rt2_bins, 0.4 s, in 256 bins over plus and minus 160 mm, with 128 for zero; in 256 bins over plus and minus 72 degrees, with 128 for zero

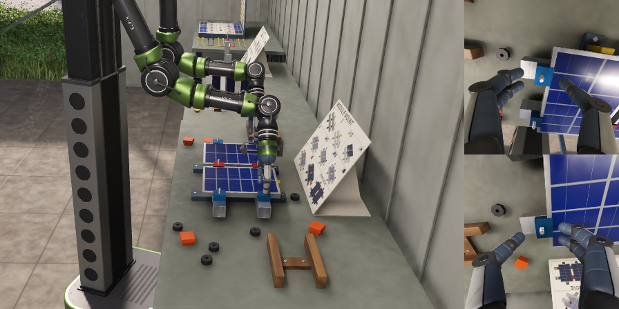R 585 -191 115, 0 0 -100, -34 94 0, 54, tips 0 -36 146, 12 35 147, -12 35 147. L 442 211 112, 1 1 -100, 39 -92 0, 56, tips 0 37 146, 12 -36 147, -12 -36 146. Base. Camera 888 -1573 845, -26 87 -41, 95 31 5

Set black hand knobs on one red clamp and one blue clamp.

0 133 69 124 128 128 154 176 128 134 126 128 123 127 128 123 127 119 172 121 128 128 193 115 128 130 128 128 126 128 128 126 128 128 128 128
